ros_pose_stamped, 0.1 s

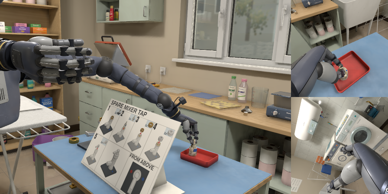R 522 -142 504, 79 60 10, 61 -78 -17, 96, tips 15 -12 123, 21 106 124, 4 106 125, -13 107 122, -28 104 102. L 657 558 86, 35 -29 -89, -59 -81 3, 0, tips 15 -36 124, 16 -56 126, 7 -45 64, -10 -42 57, -21 -41 52. Base. Camera 815 -623 527, -31 93 -21, 95 32 3
right_pose: {position: {x: 0.5220, y: -0.1421, z: 0.5036}, orientation: {x: -0.650, y: -0.158, z: -0.683, w: 0.293}}
right_gripper: {position: 0.0960}
right_thumb: {thumb_x: 0.0149, thumb_y: -0.0121, thumb_z: 0.1231}
right_index: {index_x: 0.0211, index_y: 0.1056, index_z: 0.1242}
right_middle: {middle_x: 0.0039, middle_y: 0.1063, middle_z: 0.1253}
right_ring: {ring_x: -0.0125, ring_y: 0.1067, ring_z: 0.1216}
right_little: {little_x: -0.0281, little_y: 0.1044, little_z: 0.1022}
left_pose: {position: {x: 0.6575, y: 0.5584, z: 0.0865}, orientation: {x: 0.925, y: -0.299, z: 0.219, w: 0.087}}
left_gripper: {position: 0.0000}
left_thumb: {thumb_x: 0.0147, thumb_y: -0.0358, thumb_z: 0.1238}
left_index: {index_x: 0.0159, index_y: -0.0563, index_z: 0.1259}
left_middle: {middle_x: 0.0065, middle_y: -0.0450, middle_z: 0.0644}
left_ring: {ring_x: -0.0099, ring_y: -0.0423, ring_z: 0.0575}
left_little: {little_x: -0.0215, little_y: -0.0411, little_z: 0.0521}
base: {forward: 0.0000, left: 0.0000, turn_left: 0.000}

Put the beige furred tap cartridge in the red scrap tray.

right_pose: {position: {x: 0.5217, y: -0.1423, z: 0.5037}, orientation: {x: -0.650, y: -0.158, z: -0.683, w: 0.294}}
left_pose: {position: {x: 0.6576, y: 0.5585, z: 0.0742}, orientation: {x: 0.925, y: -0.299, z: 0.219, w: 0.086}}
left_thumb: {thumb_x: 0.0155, thumb_y: -0.0430, thumb_z: 0.1216}
left_index: {index_x: 0.0170, index_y: -0.0477, index_z: 0.1230}
left_middle: {middle_x: 0.0065, middle_y: -0.0445, middle_z: 0.0645}
left_ring: {ring_x: -0.0100, ring_y: -0.0421, ring_z: 0.0573}
left_little: {little_x: -0.0209, little_y: -0.0408, little_z: 0.0522}
